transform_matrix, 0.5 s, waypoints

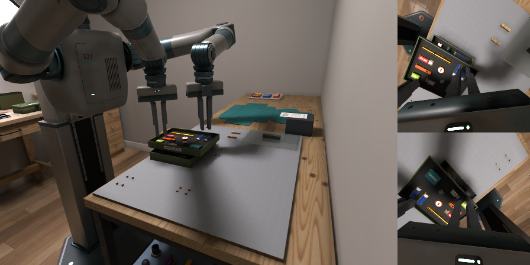R 376 -4 920, 0 0 -100, -78 -62 0, 16. L 497 113 920, 0 0 -100, 78 63 1, 16. Base. Camera 838 -605 1180, -43 84 -34, 89 45 -4
right matrix: 0.624 -0.782 -0.002 0.376 -0.782 -0.624 0.001 -0.004 -0.002 0.001 -1.000 0.920; gripper: 0.016
left matrix: -0.630 0.777 0.004 0.497 0.777 0.630 0.005 0.113 0.001 0.006 -1.000 0.920; gripper: 0.016
base: 0.000 0.000 0.000

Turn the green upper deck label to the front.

right matrix: 0.969 -0.249 0.000 0.439 -0.249 -0.969 -0.004 -0.028 0.001 0.004 -1.000 0.918
left matrix: -0.970 0.244 0.004 0.433 0.244 0.970 0.007 0.136 -0.002 0.008 -1.000 0.919
